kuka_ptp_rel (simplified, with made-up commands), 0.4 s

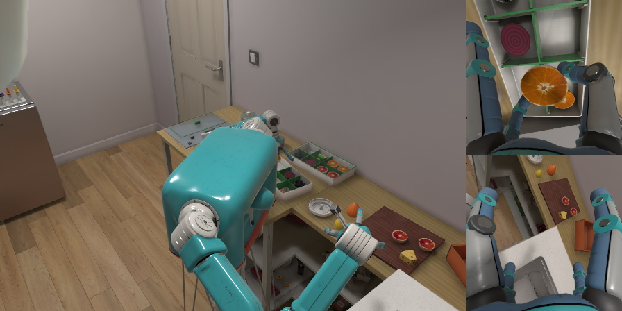R joints 59 44 -22 106 105 -85 67, 425 -96 411, -5 77 -64, 100 3 -4, 126, tips 0 -73 123, 72 0 123, 0 72 123, -72 0 123. L joints -56 27 61 118 68 -94 47, -19 621 125, 12 1 -99, -3 -100 -1, 50, tips 0 31 123, 86 0 117, 0 -33 123, -88 0 115. Torso joints 524. Base. Camera 442 -915 1172, -34 77 -54, 92 39 -3

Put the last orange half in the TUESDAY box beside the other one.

R: PTP_REL {A1 0.12, A2 0.04, A3 0.07, A4 -0.02, A5 0.10, A6 -0.06, A7 0.07}
L: PTP_REL {A1 -0.29, A2 -3.14, A3 0.24, A4 -5.77, A5 -1.15, A6 0.58, A7 -0.24}
L: GRIP(35.5)
SET_torso({t1 -1.1})
